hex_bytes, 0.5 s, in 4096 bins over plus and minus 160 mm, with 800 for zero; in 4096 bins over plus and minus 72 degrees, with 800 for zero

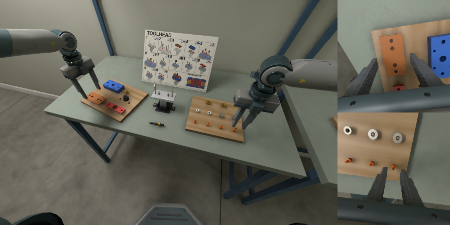R 303 476 341, 0 100 -1, 96 0 -27, 30. L -411 476 557, 0 100 -1, 49 1 87, 76. Base. Head 2 49. Camera 1401, 0 76 65, 100 0 0

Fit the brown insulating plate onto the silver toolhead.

800800800800800800C3A7F27FA8A78017FF80F683800800800800800
